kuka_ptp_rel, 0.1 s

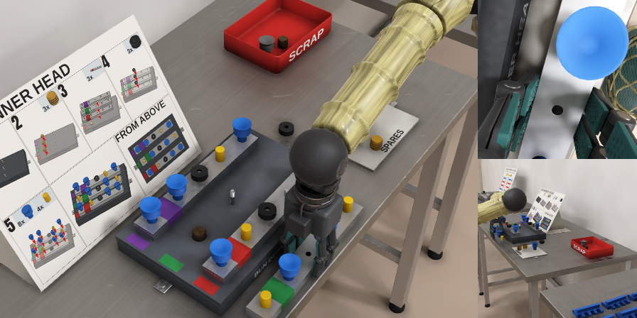R joints 125 48 68 131 -69 -80 1, 530 -131 872, 0 0 -100, -97 25 0, 44. Torso joints 429. Base. Camera 343 642 1871, 27 -66 -70, -93 -38 0

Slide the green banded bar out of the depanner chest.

PTP_REL {A1 -0.18, A2 -0.01, A3 -0.12, A4 -0.05, A5 -0.03, A6 0.15, A7 -0.12}
GRIP(54.8)
